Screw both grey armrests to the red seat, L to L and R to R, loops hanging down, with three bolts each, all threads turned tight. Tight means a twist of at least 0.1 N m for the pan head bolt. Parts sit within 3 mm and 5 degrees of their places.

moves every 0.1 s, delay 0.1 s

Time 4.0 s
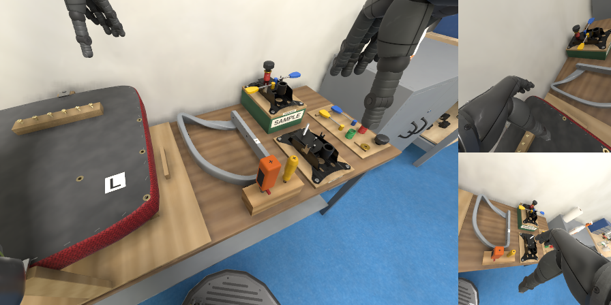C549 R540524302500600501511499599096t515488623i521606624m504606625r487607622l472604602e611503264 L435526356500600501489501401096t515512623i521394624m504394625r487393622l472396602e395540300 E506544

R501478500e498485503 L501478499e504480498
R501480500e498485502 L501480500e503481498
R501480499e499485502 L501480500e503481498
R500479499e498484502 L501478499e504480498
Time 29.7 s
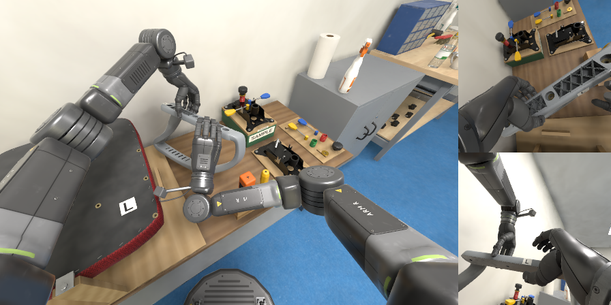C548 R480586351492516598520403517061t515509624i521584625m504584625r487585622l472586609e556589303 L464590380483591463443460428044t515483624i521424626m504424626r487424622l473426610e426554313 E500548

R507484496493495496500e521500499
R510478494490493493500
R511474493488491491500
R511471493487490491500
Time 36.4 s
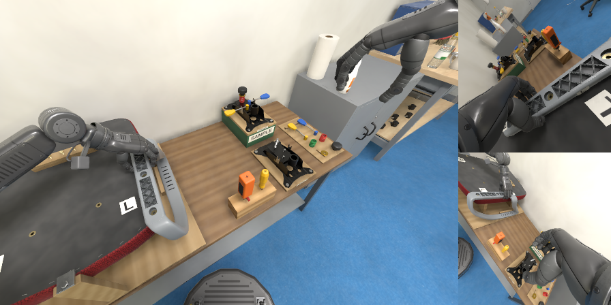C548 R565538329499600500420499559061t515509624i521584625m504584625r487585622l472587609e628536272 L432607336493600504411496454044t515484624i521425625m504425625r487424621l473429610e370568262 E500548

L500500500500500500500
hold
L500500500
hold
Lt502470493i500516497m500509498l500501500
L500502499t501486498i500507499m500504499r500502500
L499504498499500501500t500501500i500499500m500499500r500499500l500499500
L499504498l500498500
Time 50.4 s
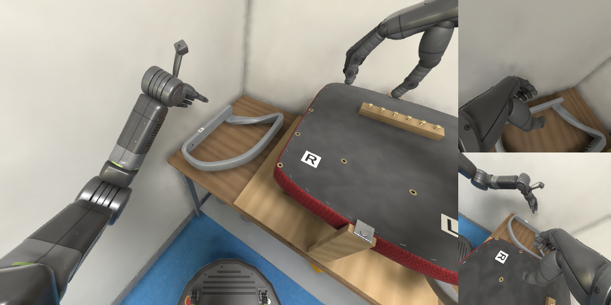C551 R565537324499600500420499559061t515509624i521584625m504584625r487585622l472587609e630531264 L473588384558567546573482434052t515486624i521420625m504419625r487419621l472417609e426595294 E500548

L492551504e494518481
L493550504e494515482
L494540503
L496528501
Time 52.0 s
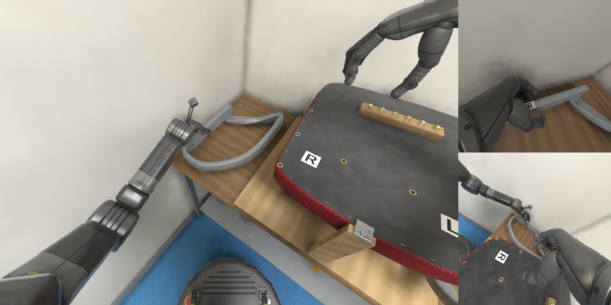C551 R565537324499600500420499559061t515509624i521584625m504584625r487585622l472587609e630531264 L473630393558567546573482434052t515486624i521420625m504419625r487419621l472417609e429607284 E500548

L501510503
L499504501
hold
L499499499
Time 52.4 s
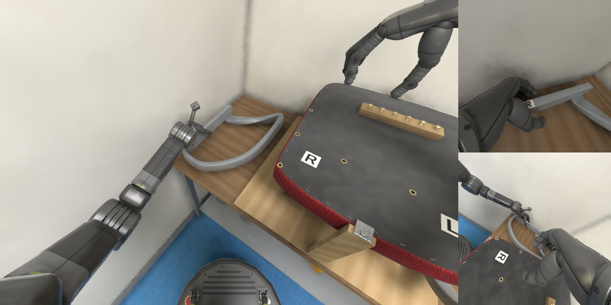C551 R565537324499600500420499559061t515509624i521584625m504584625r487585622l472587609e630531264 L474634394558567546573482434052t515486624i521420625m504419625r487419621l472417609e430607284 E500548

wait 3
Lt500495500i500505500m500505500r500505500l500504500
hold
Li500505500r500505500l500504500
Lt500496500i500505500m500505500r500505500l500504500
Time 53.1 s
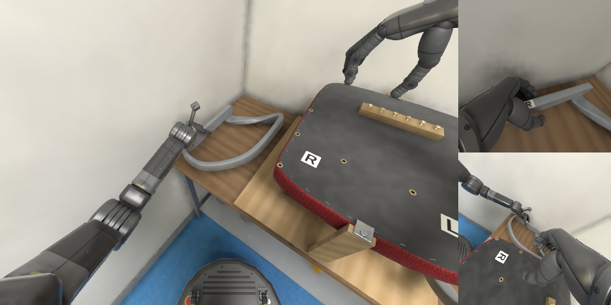C551 R565537324499600500420499559061t515509624i521584625m504584625r487585622l472587609e630531264 L474634394558567546573482434044t515483624i521424625m504423625r487424621l472421609e430607284 E500548

Lt500496500i500505500r500505500l500504500
Li500505500m500504500r500505500l500504500
Lt499496500i500505500m500504500r500505500l500505500
Lt499496500i500505500m500504500r500505500l500505500
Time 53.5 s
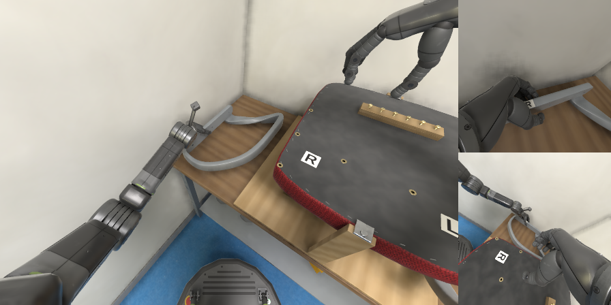C551 R565537324499600500420499559061t515509624i521584625m504584625r487585622l472587609e630531264 L474634394558567546573482434035t516479624i521429625m504428625r487429621l472425609e430607284 E500548

Lt500496500i500505500m500504500r500505500l500505500
Lt500495500i500505500m500504500r500505500l500505500
Lt500495500i500505500m500504500r500505500l500505500
Lt500495500i500501500m500504500r500505500l500506500
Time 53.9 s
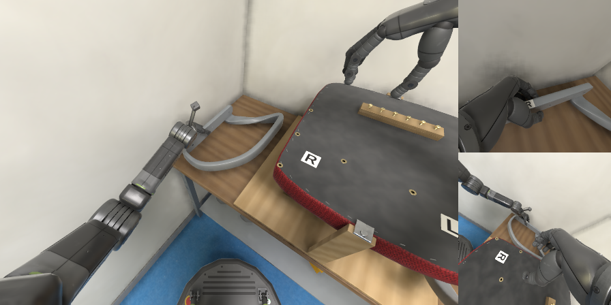C551 R565537324499600500420499559061t515509624i521584625m504584625r487585622l472587609e630531264 L473634394558567546573482434025t515474624i521435626m504433625r487435622l472432609e430607284 E500548

Lt500495500m500504500r501500500l500506500
Lt500495500m500504500r500499500l500506500
Lt500501500m500505500l500506500
Lt501489497i499507498m500503499r500502499l500502500
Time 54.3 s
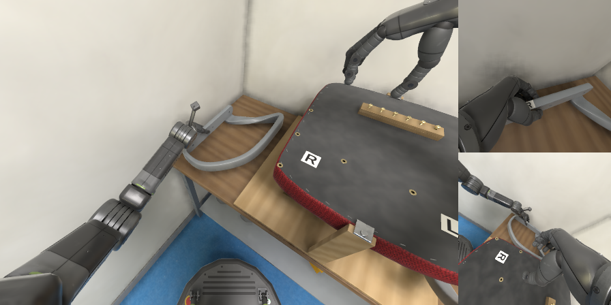C551 R565537324499600500420499559061t515509624i521584625m504584625r487585622l472587609e630531264 L473634394558567546573482434019t515470625i521435626m504436626r488436622l472439609e430607284 E500548

Lt502477491i499513496m500505497r500503499
Lt504466485i499517494m500507496r500504499l501499500
Lt504468486
Li499517494m501509497l501502499
Lr501504499l500503499
L499499499500500500500
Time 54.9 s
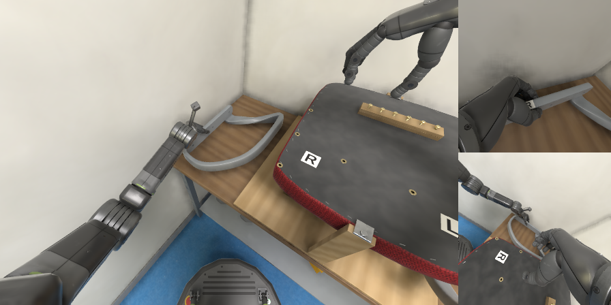C551 R565537324499600500420499559061t515509624i521584625m504584625r487585622l472587609e630531264 L474634394558567546573483434015t515468624i520438625m504437625r487438621l473440609e430607284 E500548

hold
R497499502t500495500i500505500m500505500r500505500l501504499 L499493499501500501500
R492500507499501498500t500493500i500507500m500507500r500507500l500507498 L500482499502499503500
R487502513499502497500 L502471497505499506500
R483502518498502497500 L506463495507500509500
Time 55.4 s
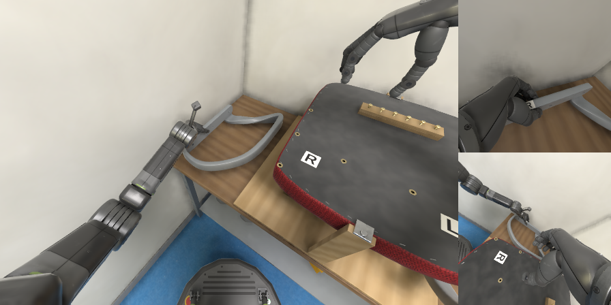C551 R564537325500600499420500560068t515505624i521588625m504588625r487589622l473590608e629530266 L473631394556568547574486434015t515468624i520438625m505438625r488438621l472440609e430607284 E500548

R482503520498502497500l500501500 L508461492508500512500
R481503521498502496500 L510462491508500512500e502496505
R481503521499503496500 L511466491509500512500e502496505
R481502521499503496500 L510469490509500511500e502497504
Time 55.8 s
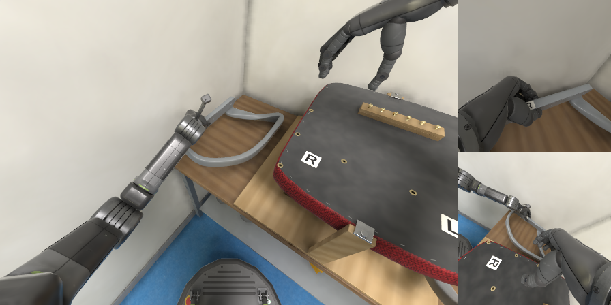C551 R557539334505600496422506562074t515502624i521591625m504591625r487592622l472594607e623527275 L477617391544571555574505434015t514469624i520439625m505438625r488438621l472440609e431606285 E500548

R482503520498502496500 L511472489509501511500
R482503521498502496500 L511474489510501511500
R481503521498503497500 L512476489510501510500
R481503521499503497500 L512477488510501510500
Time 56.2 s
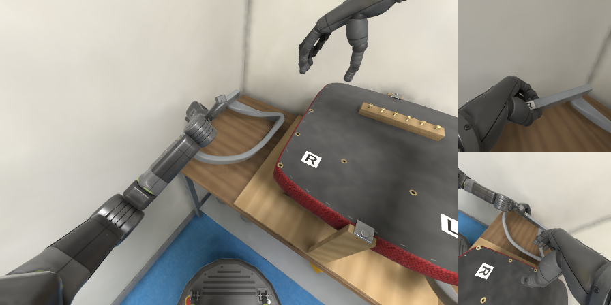C551 R550541343511599492425513565074t515502624i521591625m504591625r487592622l472593608e614524285 L481605388532569565571528435015t514469624i520439625m505438625r488438621l472440609e432605286 E500548

R481503521499502496500e476491518 L513477488510502511500i500515494l500502500
R482503521498502496500 L513477487510502510500
R482502520498503496500 L514477486511502510500
R481503521499503496500 L516477484511502510500e502497502
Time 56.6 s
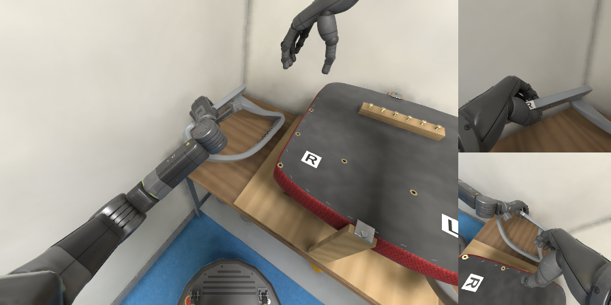C551 R543542352515598489428519567074t515502624i521591625m504591625r487592622l472593608e604520293 L487596383523564574563548439015t514469624i521439625m505438625r488438621l472440609e433605286 E500548

R481503521499502496500 L518477483511502509500e503497503
R482503521498502497500 L519477482512502509500e504498503
R482503521498503497500 L521477481512503509500t506468486i500513495l499502499e505499502
R482502521499503496500 L521476480512503508500e505498503
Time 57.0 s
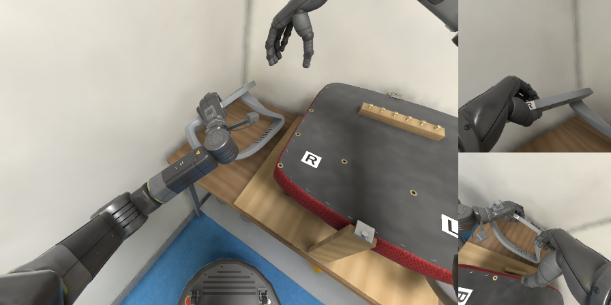C551 R536544362520597485432525569074t515502624i521591625m504591625r487592622l472593608e592518300 L494587377516554583552567447015t514470624i521440624m505439625r488438621l473439610e434605287 E500548

R481503521499502496500 L522475479512503508500i500511496m500506497
R481503521498502496500 L522475479512503508500i499508497r500503499
R482503521498502496500 L523475479513504507500t509465486m499504498
R482503521499503496500 L522476479513504507500
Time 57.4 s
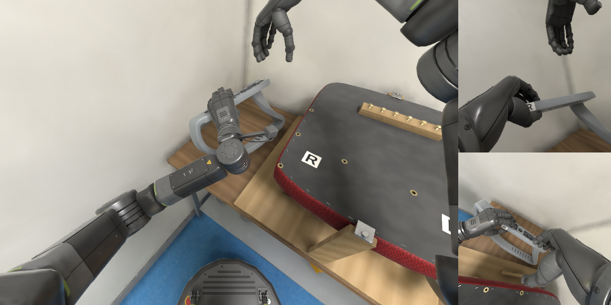C551 R528546371524595481436531570074t515502624i521591625m504591625r487592622l472593608e576517305 L504578369512542590539581457015t512472624i521443624m505440624r488438621l472439609e437604289 E500548

R483503518499502497500 L520478481512503506500t509465485m500504498
R487502514499502497500 L515482485509502505500
R492501508 L510489490506502503500t509464485
L504494495504501500500e499497503
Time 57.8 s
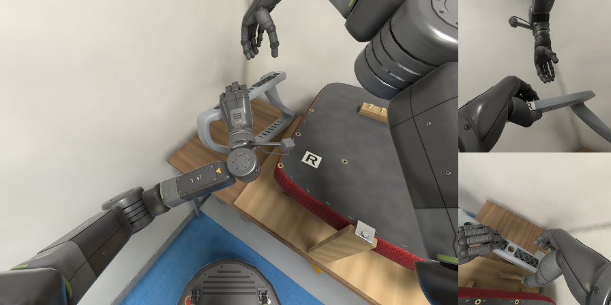C551 R522547380528593477440536571074t515502624i521591625m504591625r487592622l472593608e555517308 L512569362512530595527591468015t513471624i521442624m504440624r488439621l472440609e440602290 E500548

Li500509497
Lt509465486
L499498499502500497500
hold
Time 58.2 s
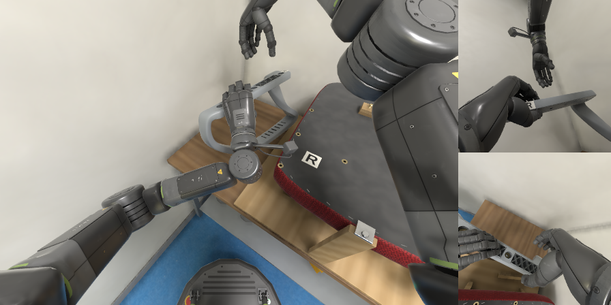C551 R521547381529593477440536572074t515502624i521591625m504591625r487592622l472593608e552517308 L513568361512528595525592469015t514471624i521441624m504440624r488439621l472440609e440601291 E500548

hold
L499497498502500498500t508466485
hold
hold
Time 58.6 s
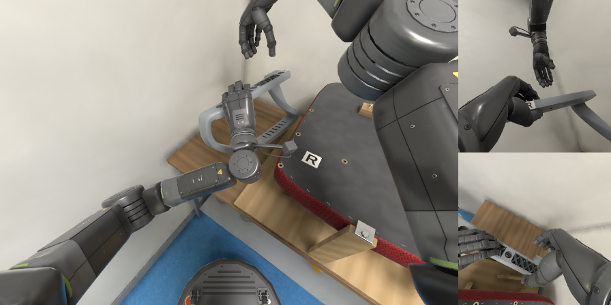C551 R521547381529593478440536572074t515502624i521591625m504591625r487592622l472593608e552517308 L513568361513528595526592470015t514471625i522441625m504440624r488439621l472440609e440602291 E500548

L500497498502500498500t509466485
Lr500503499
hold
R500498497
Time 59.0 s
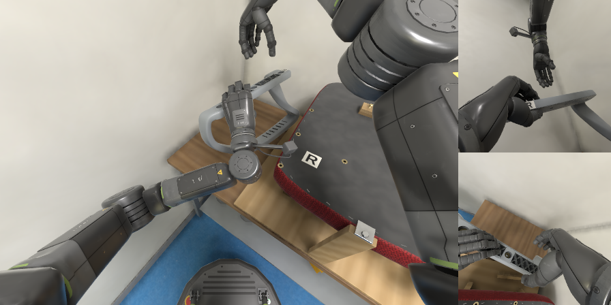C551 R521547381529593478440536572074t515502624i521591625m504591625r487592622l472593608e552517308 L513568361513527595527592470015t514470624i522441625m504439624r488439621l472440609e440602291 E500548

hold
hold
hold
R502508492499501502500 L499498494503501499500l501502500
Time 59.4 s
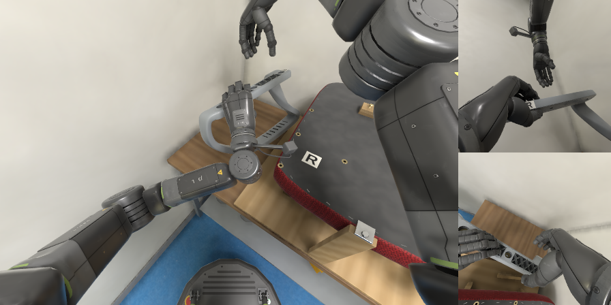C551 R521547381529593478440536572074t515502624i521591625m504591625r487592622l472593608e552517308 L513568361513527595527592470015t515470624i522441625m504439624r487439621l472440609e440602291 E500548

R505517487497502505500 L498499489504502500500
R508522484496502506500 L498500487504503501500i499510496
R508520485496502506500e534512500 L499499487504503501500
R504512489 L499499491
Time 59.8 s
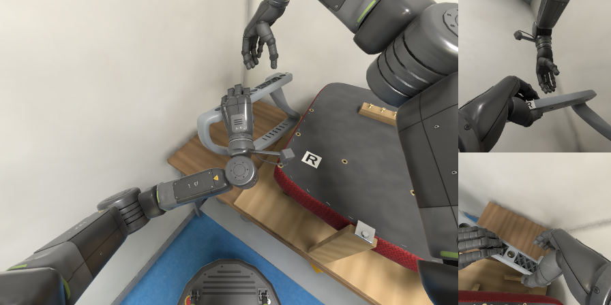C551 R523554376522594473440535572074t515502624i521591625m504591625r487592622l472593608e565521309 L513569358515525596523593472015t515470624i521441625m504439624r487439621l472440609e437603290 E500548

Lt508466485
hold
L498497499
hold
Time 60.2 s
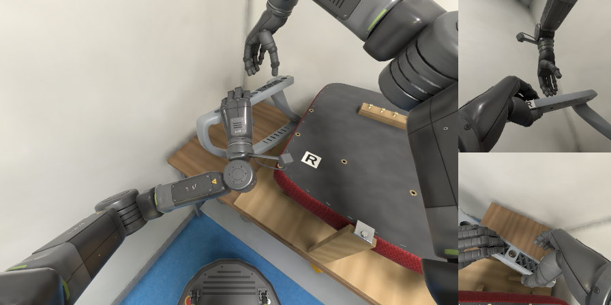C551 R524557374520594472440535572074t515502624i521591625m504591625r487592622l472593608e571523309 L513569356516525596522594472015t515470624i521440625m504439624r487439621l472440609e435603289 E500548

hold
hold
L499497498502500498500
hold
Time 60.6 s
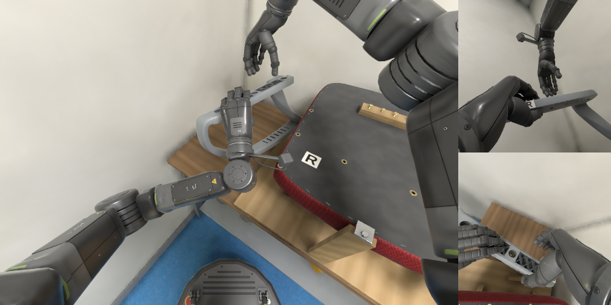C551 R524557374520594472440535572074t515502624i521591625m504591625r487592622l472593608e570523309 L513569356516524596522594472015t515470624i521441625m504439624r487439621l472440610e435603289 E500548

R499498499
hold
hold
hold
R502509496499501500500
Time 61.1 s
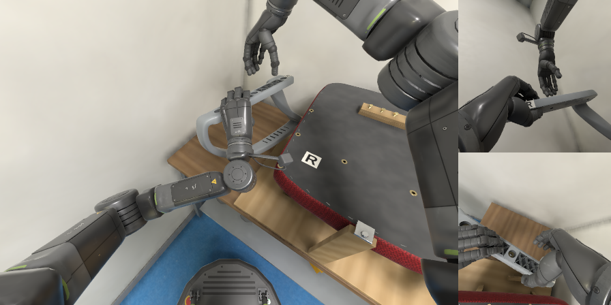C551 R524557374520594472440535572074t515502624i521591625m504591625r487592622l472593608e570522309 L513569356516524596522594473015t515470624i521441625m504439624r487439621l472440610e435603289 E500548

R504520494498502499500
R506523493498502499500
R504519494 L500497499
R503515494
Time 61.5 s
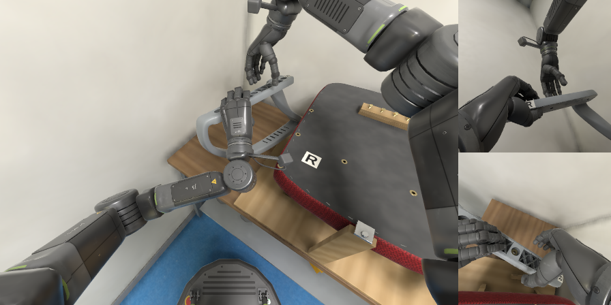C551 R526564373520593469441537572074t515502624i521591625m504591625r487592622l472593608e574526309 L513569356516524596522594473015t515470624i521440625m504439624r487439621l472440610e435603289 E500548

R502512493499500500500
R501506495 Ll500503499
hold
hold
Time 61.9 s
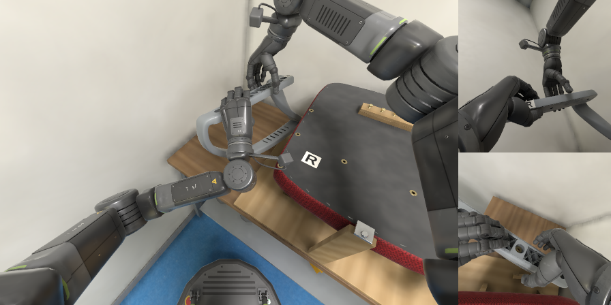C551 R527569371520593468441537572074t515502624i521591625m504591625r487592622l472593608e578529309 L513569356516524596522594473015t515470624i521440625m504439624r487439621l472440609e435603289 E500548

hold
Rt500507500i500494500m500495500r500495500l500496501
Ll501502499
Rt500507500i500494500m500495500r500495500l500496501
Rt500506500i500494500m500495500r500495500l500493501
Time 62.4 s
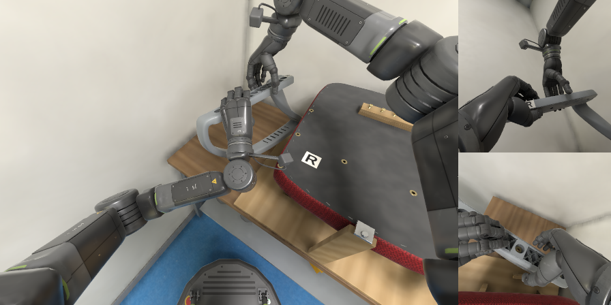C551 R527569371520593468441538572066t515506624i521587625m504588625r487588622l472590609e578529309 L513569356516524596522594473015t515470624i521440625m504439624r487439621l472440609e435603289 E500548

Rt500506500i500494500m500495500r500495500
Ri500495500m500495500r500495500l500495500
Rt500504500i500495500m500495500r500495500l500496500
Rt500504500i500495500m500495500r500495500l500496500
